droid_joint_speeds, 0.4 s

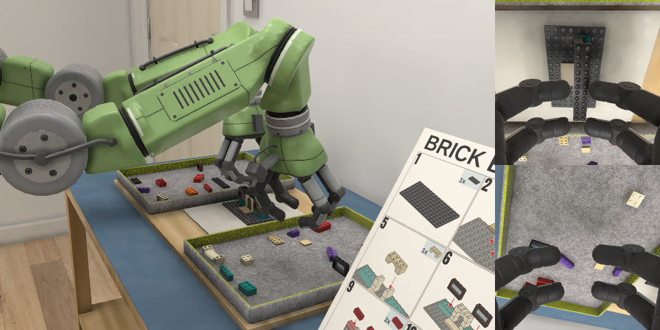R joints 9 -24 86 53 55 -129 -75, 523 -230 101, 22 11 -97, -43 90 0, 24, tips 18 -20 130, 18 20 130, -18 20 131, -18 -20 131. L joints -18 13 51 47 61 -138 -106, 563 3 73, 0 -15 -99, 100 0 0, 14, tips 18 16 130, 18 -14 130, -18 -14 130, -18 14 130. Torso joints 663. Base. Camera 113 -865 425, 43 85 -31, 89 -45 1

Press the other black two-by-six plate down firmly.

[0.00, 0.00, 0.00, 0.00, 0.00, 0.00, 0.00, 0.81, 0.000, 0.000, 0.000, 0.000, 0.000, 0.000, 0.000, 0.000, 0.000, 0.000, 0.000, 0.000, 0.00, 0.00, 0.03, -0.01, 0.02, -0.03, 0.03, 0.81, 0.000, 0.000, 0.000, 0.000, 0.000, 0.000, 0.000, 0.000, 0.000, 0.000, 0.000, 0.000, 0.000, 0.000, 0.000, 0.000]
